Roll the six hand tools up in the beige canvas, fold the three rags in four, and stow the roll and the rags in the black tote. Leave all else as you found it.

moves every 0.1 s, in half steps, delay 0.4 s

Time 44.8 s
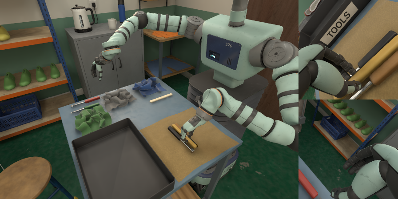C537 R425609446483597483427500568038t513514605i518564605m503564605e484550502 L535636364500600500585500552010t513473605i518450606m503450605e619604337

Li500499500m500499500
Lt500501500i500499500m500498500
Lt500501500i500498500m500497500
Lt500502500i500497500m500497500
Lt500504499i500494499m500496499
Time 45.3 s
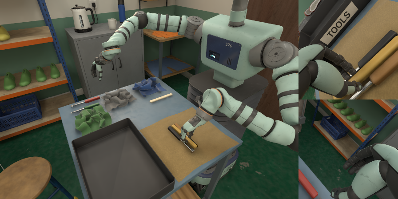C537 R425609446483597483427500568038t513514605i518564605m503564605e484550502 L535636363500600500585500552013t513475605i518450606m503449606e619604337

Lt500502499i500496499
Lm500498500
hold
hold
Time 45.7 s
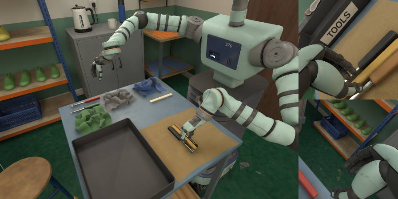C537 R425609446483597483427500568038t513514605i518564605m503564605e484550502 L535636363500600500585500552019t513477605i518446606m503445605e619604337

hold
L502488501t500506500i500494500m500494500
L502476501t500507500i500493500m500493500
L501464503
L501458506500504500500
L498462518500512500500
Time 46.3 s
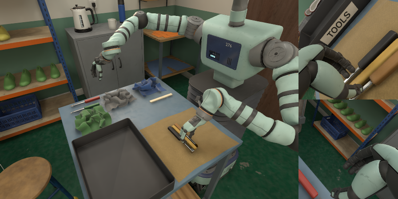C537 R425609446483597483427500568038t513514605i518564605m503564605e484550502 L535636363500600500585500552022t513478604i518443605m503443605e619604337

L494472532500520500500
L490482541500526500500
L491490548500532500500
L490494553500534500500
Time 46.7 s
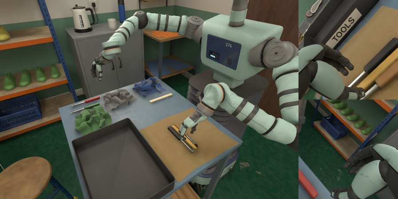C537 R425609446483597483427500568038t513514605i518564605m503564605e484550502 L535630364500600500586500551035t513485604i518437605m503437605e617601335

L488496552500534500500
L488496552500534500500
L488494552502534501500
L490494553502534501500
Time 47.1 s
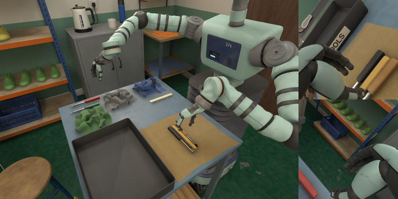C537 R425609446483597483427500568038t513514605i518564605m503564605e484550502 L533626372500600500594500534036t513485604i518436605m503436605e612601335

L490494550500534500500
L490496550500534500500
L490494553502534501500
L488494552502532501500
